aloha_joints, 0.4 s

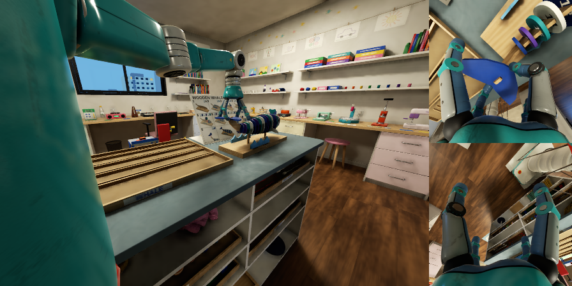R joints 123 68 -89 110 -54 91 156, 371 -196 1179, 0 0 -100, 0 100 0, 126, tips 0 -73 123, 72 0 123, 0 72 123, -72 0 123. L joints 78 57 -57 36 -98 97 -2, 583 515 1010, 1 -1 -100, 100 6 1, 44, tips 0 28 122, 76 0 122, 0 -29 122, -85 0 118. Torso joints 449. Base. Head 52 17. Camera 134 73 1088, 59 75 -30, 78 -62 0
[1.359, 0.990, -1.003, 0.627, -1.703, 1.689, -0.034, 0.35, 0.000, 0.028, 0.122, 0.076, 0.000, 0.122, 0.000, -0.029, 0.122, -0.085, 0.000, 0.118, 2.145, 1.178, -1.550, 1.927, -0.941, 1.580, 2.721, 1.00, 0.000, -0.073, 0.123, 0.072, 0.000, 0.123, 0.000, 0.072, 0.123, -0.072, 0.000, 0.123, 0.449, 0.000, 0.000, 0.000, 0.901, 0.302]

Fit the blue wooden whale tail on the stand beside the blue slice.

[1.349, 0.988, -1.003, 0.626, -1.702, 1.679, -0.034, 0.24, 0.000, 0.027, 0.122, 0.076, 0.000, 0.121, 0.000, -0.028, 0.122, -0.085, 0.000, 0.118, 2.145, 1.178, -1.550, 1.926, -0.942, 1.580, 2.720, 1.00, 0.000, -0.073, 0.123, 0.072, 0.000, 0.123, 0.000, 0.072, 0.123, -0.072, 0.000, 0.123, 0.449, 0.000, 0.000, 0.000, 0.901, 0.302]
